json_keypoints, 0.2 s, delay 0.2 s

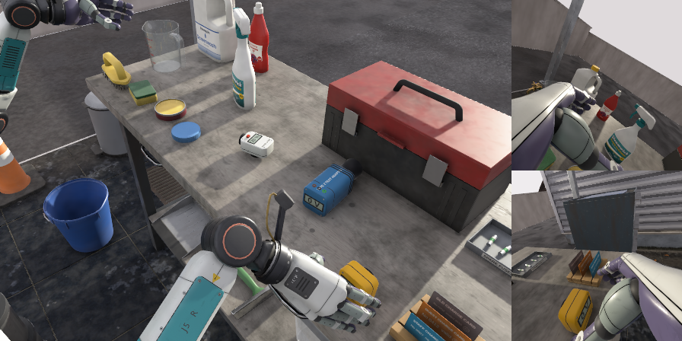R 537 -493 985, 72 1 -70, 2 -100 0, 93, tips 15 -11 122, 21 103 119, 4 105 123, -12 106 120, -28 101 98. L 554 295 1189, 69 -62 -38, -67 -74 -2, 93, tips 15 10 122, 21 -103 119, 4 -105 123, -13 -106 119, -28 -102 98. Camera 194 -696 1553, 47 59 -66, 78 -62 -1
{"right": {"points": [451.6, -494.4, 1068.8, 536.6, -436.3, 985.2, 538.4, -549.4, 984.9], "thumb": [14.6, -10.6, 122.1], "index": [21.3, 103.2, 119.1], "middle": [3.6, 104.6, 123.2], "ring": [-12.4, 105.8, 119.5], "little": [-28.3, 101.4, 98.5]}, "left": {"points": [471.4, 368.9, 1234.0, 516.5, 253.1, 1187.8, 592.4, 336.9, 1190.2], "thumb": [15.0, 9.7, 122.0], "index": [21.3, -103.4, 119.0], "middle": [4.0, -104.9, 122.9], "ring": [-12.6, -105.6, 119.4], "little": [-28.4, -101.5, 98.4]}}

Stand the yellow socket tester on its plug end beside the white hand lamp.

{"right": {"points": [482.1, -492.8, 1038.7, 567.2, -444.2, 955.0, 568.8, -538.3, 954.9], "thumb": [14.7, 3.6, 122.3], "index": [21.3, 90.4, 123.1], "middle": [3.6, 90.7, 123.3], "ring": [-12.3, 91.6, 119.0], "little": [-28.3, 92.2, 102.7]}, "left": {"points": [471.4, 369.0, 1233.9, 516.5, 253.2, 1187.7, 592.4, 337.0, 1190.2]}}
